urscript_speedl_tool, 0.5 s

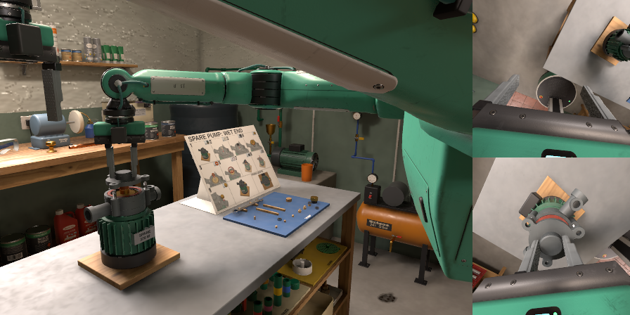R -273 205 787, -1 100 -1, 97 1 22, 39. L -293 40 451, 0 100 0, 34 0 94, 110. Base. Camera 1265, 0 21 98, 100 1 0

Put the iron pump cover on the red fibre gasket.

speedl(in_tool([0.000, -0.001, 0.025, 0.00, 0.00, 0.00]), a=5) # right
rq_move(187) # right
speedl(in_tool([0.000, 0.000, 0.000, 0.00, 0.00, 0.00]), a=5) # left
rq_move(0) # left
set_base([0.000, 0.000, 0.000])
